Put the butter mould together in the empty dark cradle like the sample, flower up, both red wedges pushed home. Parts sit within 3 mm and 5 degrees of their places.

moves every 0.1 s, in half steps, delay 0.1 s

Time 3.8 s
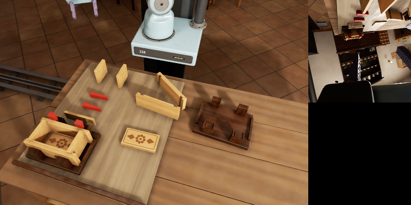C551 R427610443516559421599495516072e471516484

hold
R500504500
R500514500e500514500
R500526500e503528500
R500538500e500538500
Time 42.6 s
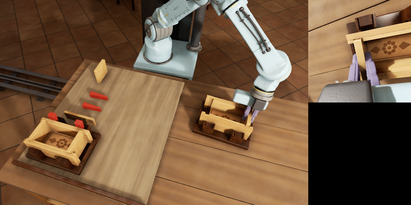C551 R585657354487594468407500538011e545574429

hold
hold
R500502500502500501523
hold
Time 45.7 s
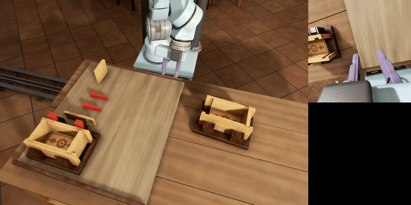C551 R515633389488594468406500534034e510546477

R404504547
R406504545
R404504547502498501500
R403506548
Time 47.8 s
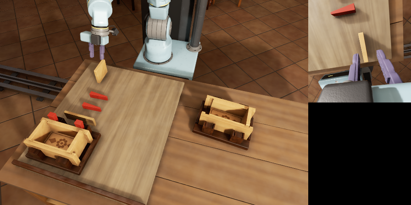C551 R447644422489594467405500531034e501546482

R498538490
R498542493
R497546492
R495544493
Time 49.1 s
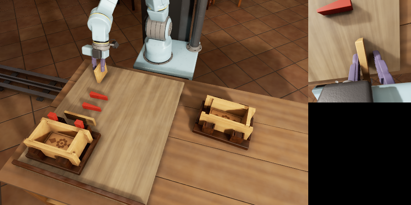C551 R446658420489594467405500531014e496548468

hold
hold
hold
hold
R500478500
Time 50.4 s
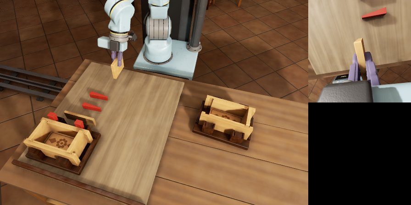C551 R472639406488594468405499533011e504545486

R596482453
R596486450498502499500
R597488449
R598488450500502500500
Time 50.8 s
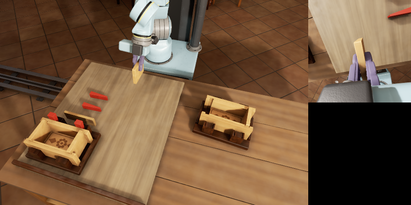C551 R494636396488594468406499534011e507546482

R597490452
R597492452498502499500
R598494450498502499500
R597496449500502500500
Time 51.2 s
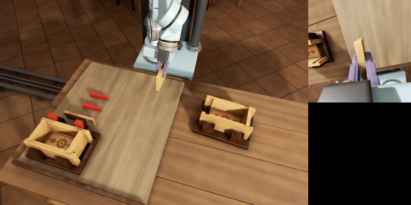C551 R515634385487594468407499536011e511547472

R597498449500502500500
R596498450
R597500452498502499500
R596506450
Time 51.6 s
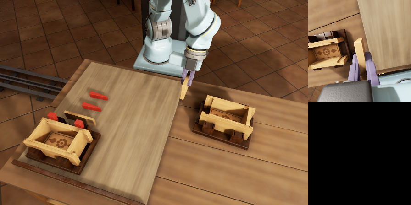C551 R536634374487594468407499537011e518550460

R593512453500502500500
R571520463
R544522477
R520514489e519508487
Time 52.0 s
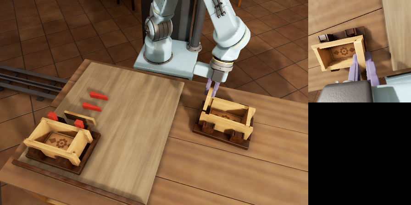C551 R552638366486594469408499538011e527555449

hold
hold
hold
hold
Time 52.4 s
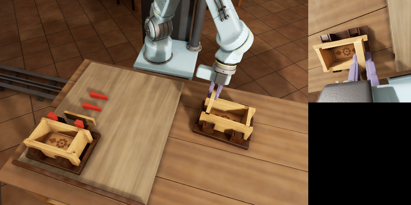C551 R553638365486594468408499538011e528556449

hold
R502506504
R503514508498500499500
R502520507
R500522503
R500526500
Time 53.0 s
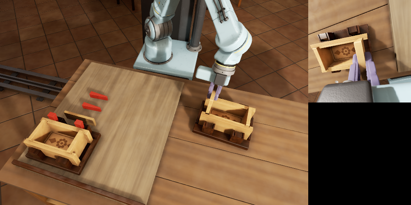C551 R553642367487594468408500538011e528556449

R500532500
R500538500
R500540500
R500540500
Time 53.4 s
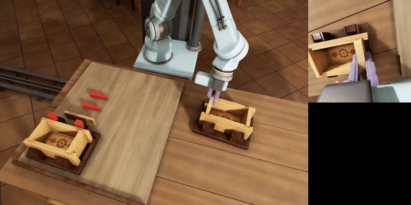C551 R553649367487594468408500538011e530558445

R501534498
R502526501
R500518500
R500510500
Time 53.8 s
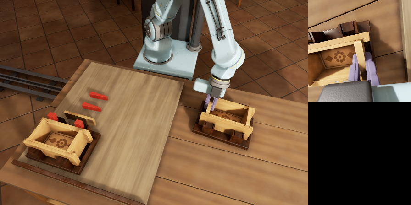C551 R553656367487594468408500538011e532559443

R500506500
R500502500
hold
hold
R500502500500500500523
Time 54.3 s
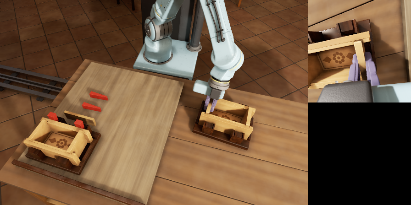C551 R553657367487594468408500538011e532560443

hold
hold
hold
hold
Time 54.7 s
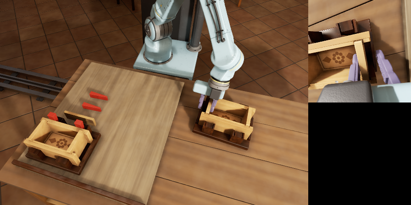C551 R553657367487594468408500538034e532560442

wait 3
R501498498
R504492498
R504476498
R500456500
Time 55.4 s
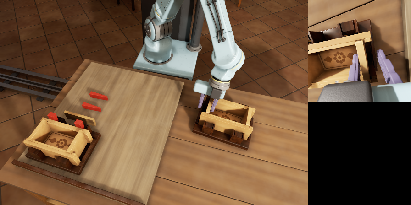C551 R554655366487594468408500538034e532559443

R496428502
R488408505504504498500
R450424515514518493500
R410458522525530487500
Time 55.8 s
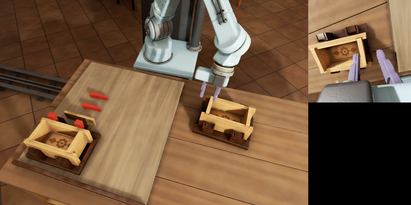C551 R549638368487595473410500543034e526555450

R387484527530536484500
R385496530530538481500
R387504530530538478500
R385506530527540475500
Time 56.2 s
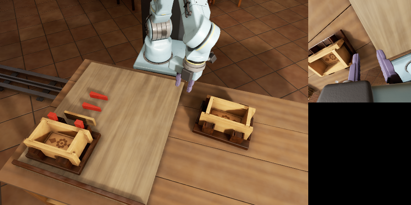C551 R525636374497600497425500567034e515553451

R386510528525540474500
R390510527523538473500
R390512527522538471500
R391512525518538470500
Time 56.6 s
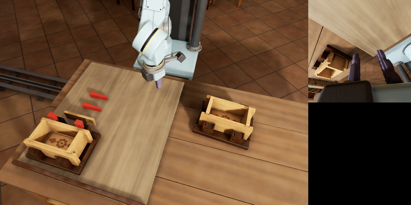C551 R500638380520597512449500586034e504554448

R393514524516536469500
R390516524515538468500
R391516522510538467500
R391516522507538467500
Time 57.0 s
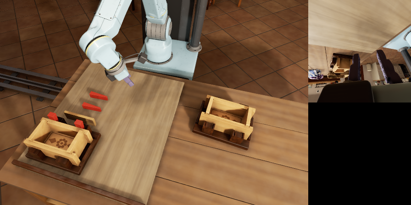C551 R476641385546588511476500597034e490558442

R392518521506538466500
R392520521503538466500
R391522520500536466500
R391524517499536467500
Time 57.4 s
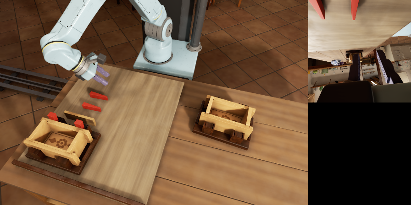C551 R452645390569573497504500600034e470567439

R395528515496536468500
R403530514495534469500
R427532511495526478500
R454530508496516486500
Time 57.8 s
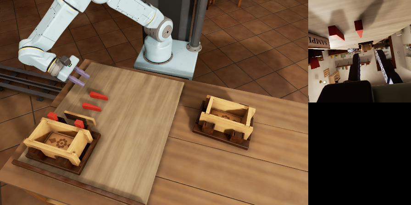C551 R432652393580556477528500596034e451579440

R480518501
R494506500498502499500
hold
hold
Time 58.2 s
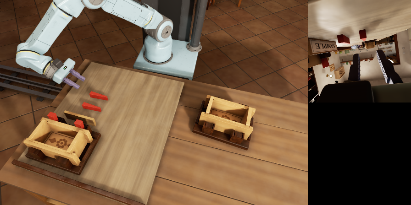C551 R429654393580553473531500595034e448581440

R515516497
R529534494
R533542489
R532542491
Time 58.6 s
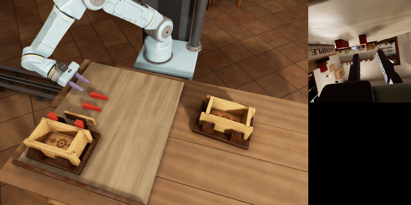C551 R434660392580553473531500595034e449582437

R529540494
R525534495
R517522499
R509510502
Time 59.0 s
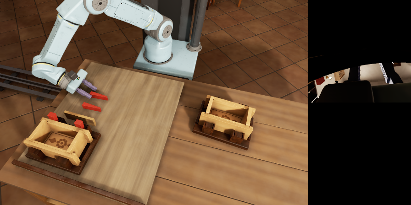C551 R440667391580553473531500595034e450583434

hold
hold
R500502500500500500466
hold
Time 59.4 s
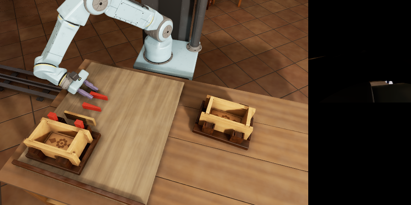C551 R440667391580553473531500595034e450583434

hold
hold
hold
hold
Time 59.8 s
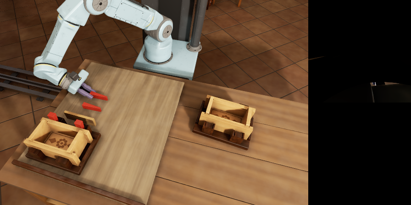C551 R440667392581553474531500595016e450583434

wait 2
R501478498
R505456497500496503500
R531440492502480510500
R560438483503462518500
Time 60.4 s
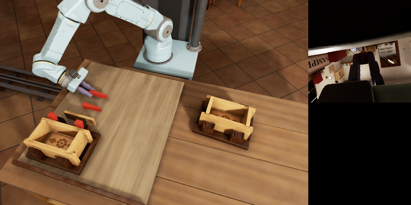C551 R441661391580555476529500596016e455578435

R579446478503450527500
R584460480501446530500
R585470475496444529500
R585472475494442529500
